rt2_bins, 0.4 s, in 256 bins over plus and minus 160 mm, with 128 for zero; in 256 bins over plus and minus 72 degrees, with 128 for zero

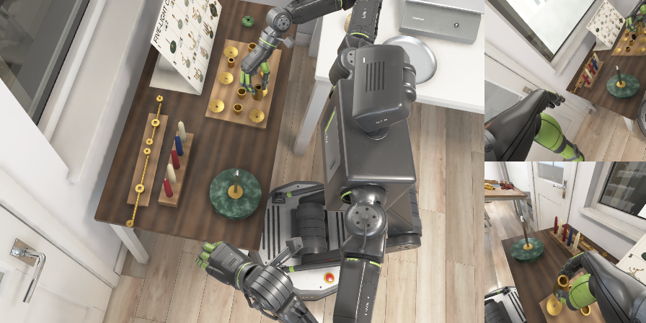R 278 -289 188, -19 42 -89, 91 41 0, 21, tips 15 28 124, 24 63 125, 6 66 125, -10 43 56, -22 42 51. L 360 323 401, 0 0 -100, -76 64 0, 96, tips 15 12 123, 21 -106 124, 4 -106 125, -13 -107 122, -28 -104 102. Base. Camera 382 533 1448, -4 -41 -91, -100 -1 5

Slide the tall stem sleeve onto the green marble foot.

0 144 196 156 128 128 139 239 128 128 128 128 128 128 128 128 128 128 128 128 128 128 128 128 128 128 128 128 128 0 128 128 128 128 128 128 128 128 128 128 128 128 128 128 128 128 128 128
